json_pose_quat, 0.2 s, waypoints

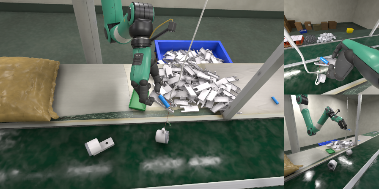R 594 -271 1055, 47 10 -87, 23 -97 1, 16, tips 25 33 133, 27 82 136, 9 56 78. Camera 766 -595 1532, -35 50 -79, 76 64 7
{"arm": {"position": [0.594, -0.271, 1.055], "rotation": [0.025, -0.962, -0.113, -0.249], "gripper": 0.016, "thumb": [0.025, 0.033, 0.133], "index": [0.027, 0.082, 0.136], "middle": [0.009, 0.056, 0.078]}}

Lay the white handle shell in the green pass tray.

{"arm": {"position": [0.574, -0.266, 1.068], "rotation": [0.010, -0.960, -0.056, -0.274], "gripper": 0.001, "thumb": [0.027, 0.049, 0.126], "index": [0.029, 0.063, 0.126]}}
